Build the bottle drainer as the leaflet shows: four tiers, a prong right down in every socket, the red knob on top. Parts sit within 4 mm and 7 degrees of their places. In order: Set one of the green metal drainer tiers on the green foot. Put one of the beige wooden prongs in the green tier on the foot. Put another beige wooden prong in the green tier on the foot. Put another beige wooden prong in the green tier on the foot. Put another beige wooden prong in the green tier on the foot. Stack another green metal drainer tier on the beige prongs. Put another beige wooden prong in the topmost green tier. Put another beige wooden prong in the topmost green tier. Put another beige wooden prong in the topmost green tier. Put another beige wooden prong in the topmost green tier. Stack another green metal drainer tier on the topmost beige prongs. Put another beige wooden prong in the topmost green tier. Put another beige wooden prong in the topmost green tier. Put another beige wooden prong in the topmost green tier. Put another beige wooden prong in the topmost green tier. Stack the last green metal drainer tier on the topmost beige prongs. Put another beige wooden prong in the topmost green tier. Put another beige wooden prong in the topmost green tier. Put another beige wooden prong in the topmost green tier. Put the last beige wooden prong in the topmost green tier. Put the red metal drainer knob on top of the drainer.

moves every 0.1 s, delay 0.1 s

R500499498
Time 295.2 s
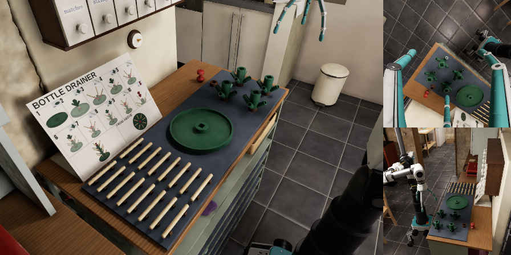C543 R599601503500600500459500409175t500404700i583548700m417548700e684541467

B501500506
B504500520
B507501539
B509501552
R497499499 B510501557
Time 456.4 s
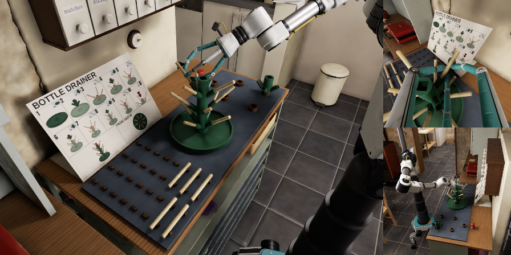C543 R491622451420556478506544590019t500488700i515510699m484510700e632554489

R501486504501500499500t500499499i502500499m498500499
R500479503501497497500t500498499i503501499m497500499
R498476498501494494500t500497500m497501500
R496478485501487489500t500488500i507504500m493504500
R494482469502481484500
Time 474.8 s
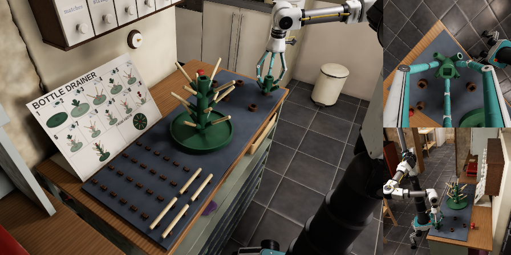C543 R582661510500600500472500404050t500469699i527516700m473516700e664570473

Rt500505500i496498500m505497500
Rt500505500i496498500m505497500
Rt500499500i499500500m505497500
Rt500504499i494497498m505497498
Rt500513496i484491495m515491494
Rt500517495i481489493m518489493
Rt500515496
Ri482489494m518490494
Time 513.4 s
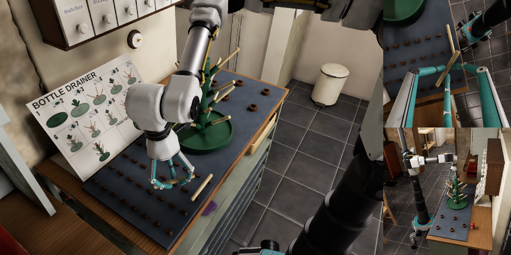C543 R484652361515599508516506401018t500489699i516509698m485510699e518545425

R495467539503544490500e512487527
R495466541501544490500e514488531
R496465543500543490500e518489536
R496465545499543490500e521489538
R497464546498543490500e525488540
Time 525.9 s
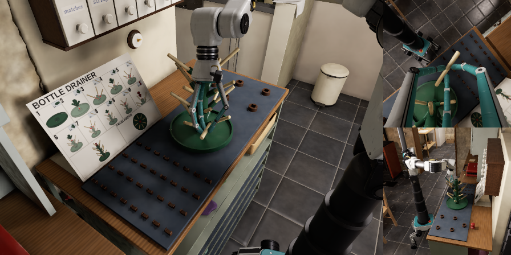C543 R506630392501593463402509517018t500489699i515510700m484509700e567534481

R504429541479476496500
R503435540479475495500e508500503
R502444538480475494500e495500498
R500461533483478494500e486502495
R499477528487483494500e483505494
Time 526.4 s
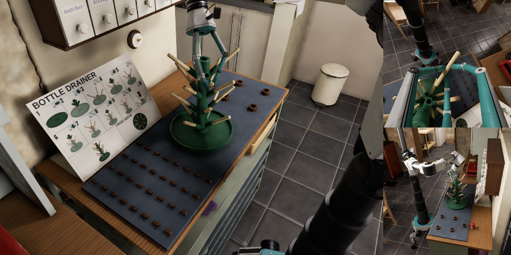C543 R508602409521578442402513482018t500489699i515510700m484509700e577533485

R499492520492489496500e485505495
R499499514496494497500
hold
hold
hold
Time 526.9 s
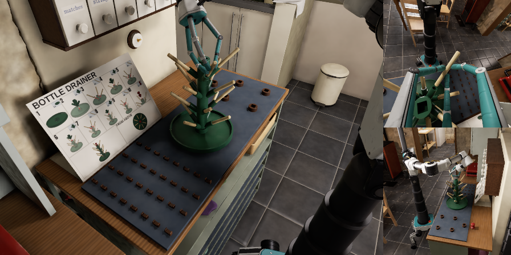C543 R508596418535569437407514465018t500489699i515510700m484509700e572535483

hold
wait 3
R501501499502499502500
R502502499504498503500
R502504501504498503500
R501504502
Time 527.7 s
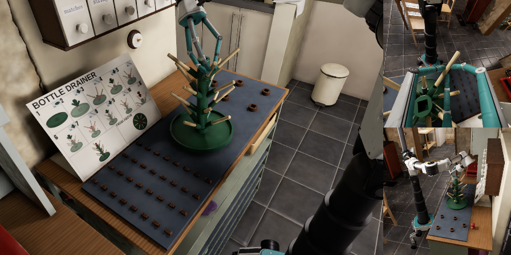C543 R508597418535571438408514464018t500489699i515510700m484509700e572535483

R500506505
R499507506
R499508508
R499508508
R500508508
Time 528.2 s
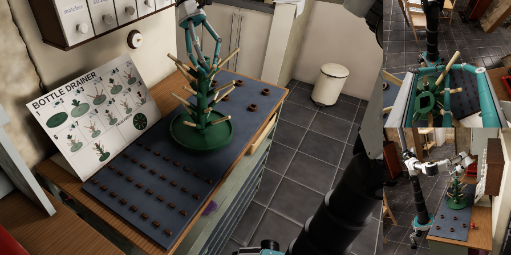C543 R508600420534572440408514464018t500489699i515510700m484509700e572535483

R500508507
R500507506
R500505504
R500503503
hold
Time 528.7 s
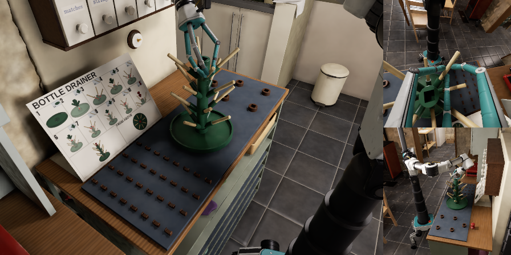C543 R507603424534572440408514464018t500489699i515510700m484509700e572537484

hold
R501500499
hold
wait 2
Rt500500501i500499500m500500499
R501498499t500500501i499500500m499500500
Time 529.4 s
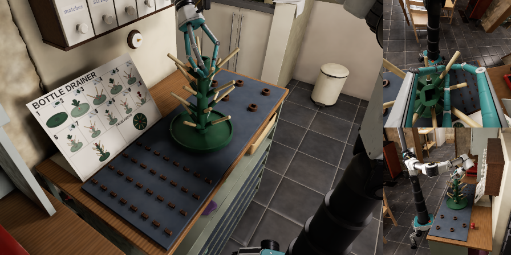C543 R507604424534572440408514464018t500489699i515510700m484509700e572537484

R500492499t500499500i501500500m499500500
R499482501501501501500t500499499i502501500m498500501
R500470509505504504500t500498499i503501500m497501500e512486503
R501461519510507507500t500498500i503501500
R504456533516511511500t500490500i507503499m494504499
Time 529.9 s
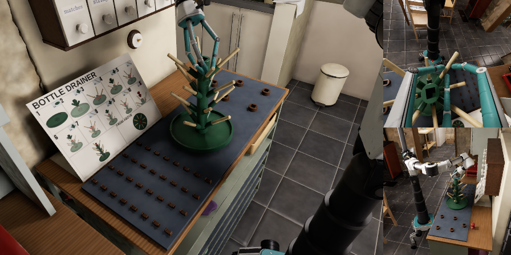C543 R507600426533574441407513465023t500487699i517511700m482510701e573536484

R506456545520514513500t500489500m495503499
R507462556524516515500i503501500m498501500
R507471563526517516500i499499500
R507484567527516517500
R507498569527515516500i499499500e545512508
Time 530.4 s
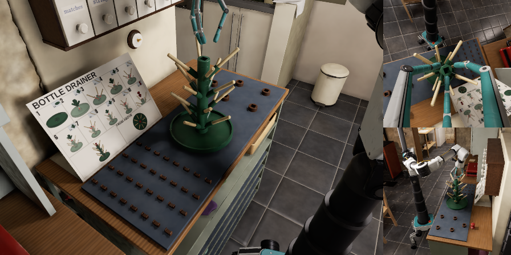C543 R506585446507591460401502486038t500475699i523514700m478513700e591531489

R506512569527513515500
R505524569526511513500
R505535566525509512500
R505543564525508511500
R505550561524507510500
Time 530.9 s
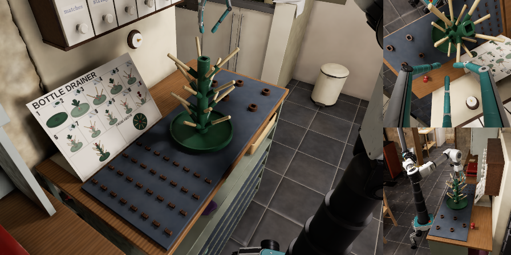C543 R506591478483598496401483501037t500475699i522513700m478513700e608538492

R505554558524507510500
R504559555523506509500m500500499
R504563552523505509500
R503566549524504508500
R503569546524503507500
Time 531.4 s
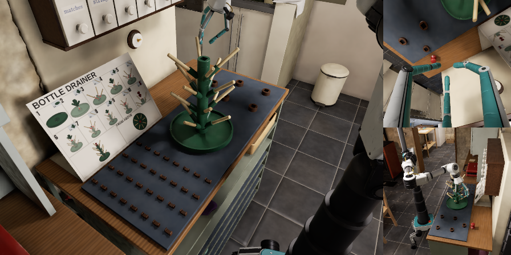C543 R507613505471591529405469503037t500475699i522513700m478513699e619548492

R503572543525503506500
R503574540524502505500e481509502
R502574536523501505500
R502570532521500504500e466517500
R502561523516500503500e469523499
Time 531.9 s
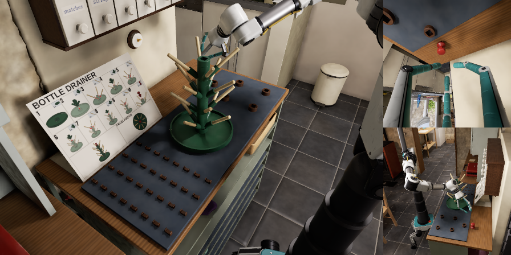C543 R507641526467574559408462496037t500475699i522513700m478513699e615552492

R502549515512500502500e475523498
R502534508507500501500
R502521504
R501510501
hold
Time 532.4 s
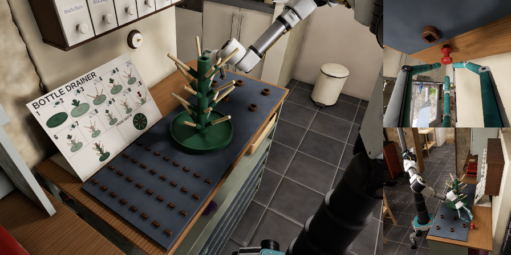C543 R507660534465562570409460489037t500475699i522513700m478513699e605560491

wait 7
R500498499
hold
hold
R500497501498500499500t500494500i505503500m495503500
R500496502494501498500t500492500i507504500m493504500
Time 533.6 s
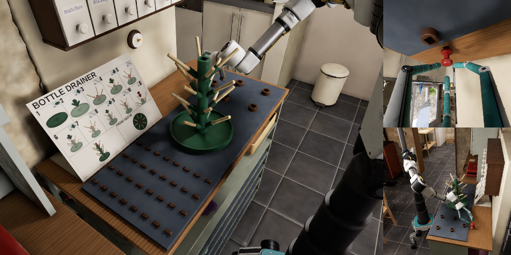C543 R507662534465562570409460489038t500475699i522513700m478513699e604560491

R499494505487502497500
R498493507481503495500
R496492509476503492500
R495492510473502490500
R495492511471501488500
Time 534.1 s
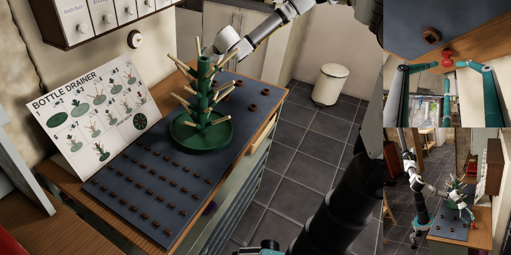C543 R507661536472578556406466500053t500467699i529517700m471517699e606557492

R494493510471499487500
R494494510471498486500
R494496509472497486500
R493499507475497486500
R494503505478496487500
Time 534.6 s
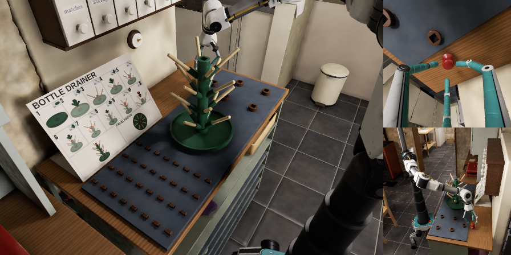C543 R505661540489597520401487508053t500467699i529517700m471517699e595554491

R495508501483496490500
R498512498489497494500
R500514497
R502512497
R503508498500500499500
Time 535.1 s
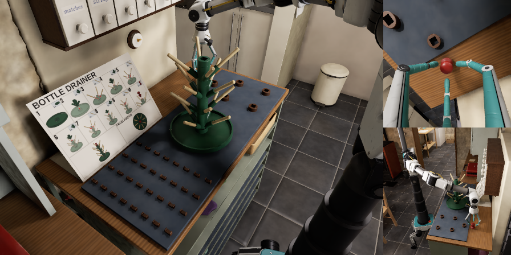C543 R504666540499600501400499506053t500467699i529517700m471517699e573558484

R502504498
R502502498
R502500497500500500500
hold
hold
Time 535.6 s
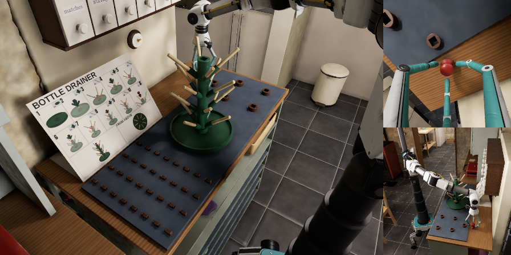C543 R504668540500600500400500506053t500467699i529517700m471517699e571561483

hold
hold
hold
hold
R503497496
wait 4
Rt500505500i496497500m504498500
hold
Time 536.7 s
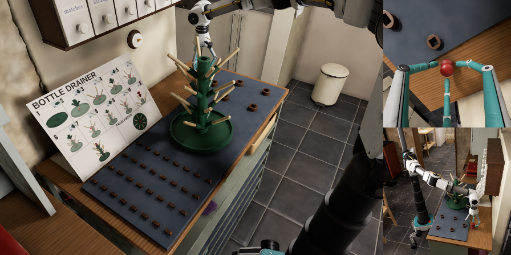C543 R504668540500600500400500506053t500467699i529517700m471517699e572560483

Rt500505500i496497500m504498500
Rt500505500i495498500m504498500
Rt500505500i495498500m504498500
Rt500505500i495498500m504498500
Rt500505500i496497500m503498500
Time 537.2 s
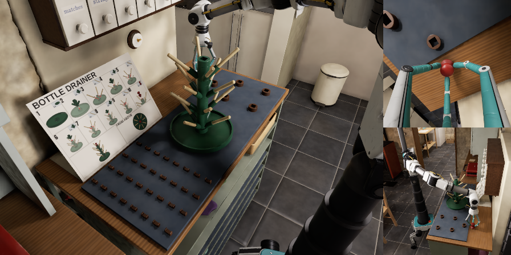C543 R504668540500600500400500506037t500476699i521513700m478513699e572560483

Rt500499500i500499500m499500500
Rt500506498i492495497m507495498
Rt500512496i484491494m515491495
Ri485492495
hold
Rm515492495
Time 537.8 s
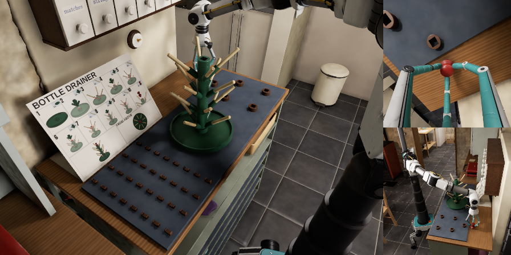C543 R504668540500600500400500506032t500478699i519511699m479512699e572560483

Rt500511497m515491495
Ri485491495m516491495
hold
Rt500512497
Ri484491495m517490495
R502496497t500513496i483491494m517490494
R504492496m518489494
R507485493i482490494e508490504
R513476487
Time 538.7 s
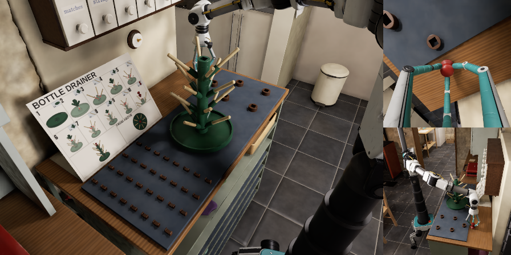C543 R504668539500600500400500506032t500479699i519511699m479512699e572560484

R518467480t500514496i481490493m519488493
R521456472i480489493m520488493
R520446465t500515496m521488493
R515437459499499500500
R510432454
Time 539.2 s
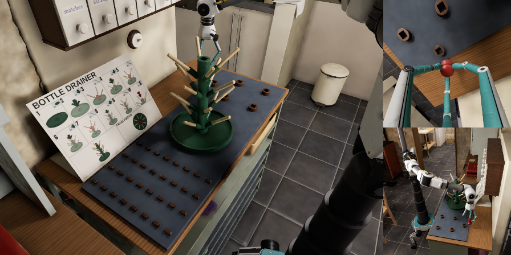C543 R511655532500600501400500506031t500479699i518511699m479512699e589551490

R505429452
R501429451500498499500
R498429451e512486500
R496430450e506484499
R495431449499499500500
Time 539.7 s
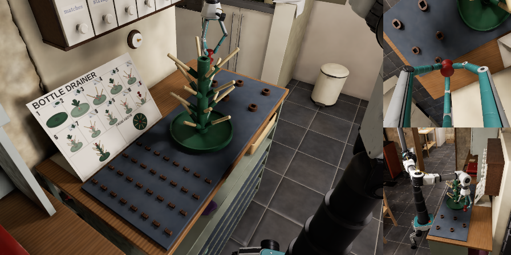C543 R513627514499600501400499504031t500479699i519511699m480513699e603545492

R495433447
R494433446499499499500
R494435444499498499500
R493437441
R494439439
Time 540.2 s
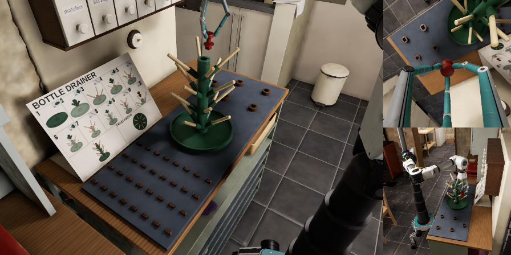C543 R510600493499600501400499502031t500479699i519511699m480513699e602538491

R494443436499499499500
R493447434499498499500t500514496i479489493m521487492e478474493
R492457430e475473491
R492469427500498500500e474475490
R493487429500498500500e476483491
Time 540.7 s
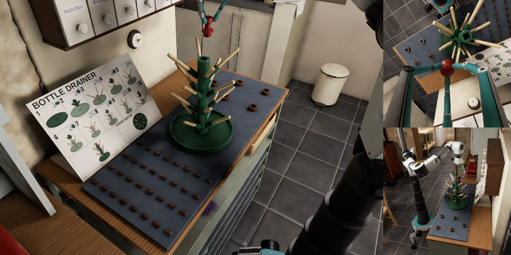C543 R507577467500600500400500500031t500479699i518511699m479512699e593528489

R494503436e477490492
R496516451499498500500e483498495
R497522466e490503498
R499520481
R500515491
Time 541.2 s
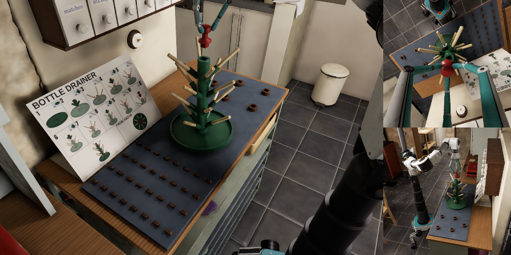C543 R505578443500600501400500498031t500479699i518511699m479512699e584523485

R501508496
hold
hold
hold
hold
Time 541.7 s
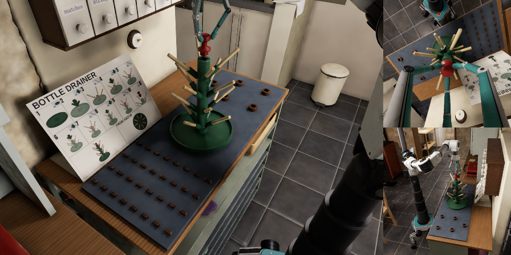C543 R505583441500600500400500497031t500479699i518511699m479512699e583525485

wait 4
R500499499
hold
R500500499
hold
hold
hold
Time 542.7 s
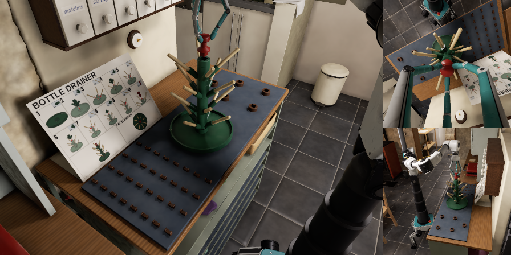C543 R504583441500600500400500497031t500479699i518511699m479512699e583525485

hold
R502500497500500501500
R503501497499500503500
R503503497
R503505498
R502506499
R501506498
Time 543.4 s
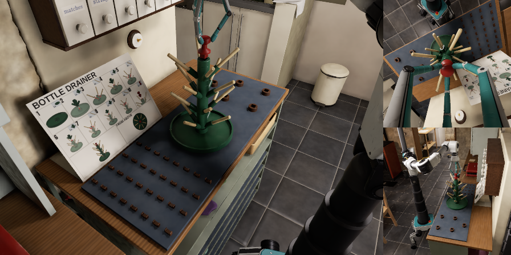C543 R505585441497600499400497497031t500479699i518511699m479512699e585526486

R500506498
R501506498
R501506498
R501506498
R501505498
